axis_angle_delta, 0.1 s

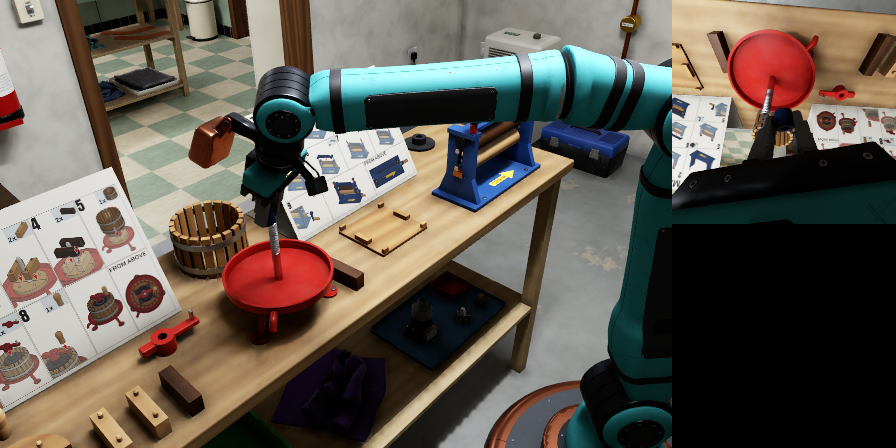R 574 404 240, 34 0 -94, -28 96 -10, 25. Base. Camera -119 894 765, 61 -57 -55, -70 -71 -4

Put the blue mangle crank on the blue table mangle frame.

position: 2.7 -7.0 -0.3; rotation: 0.39 0.58 -0.71 9.8; gripper: 0.0
base: 0.0 0.0 0.0
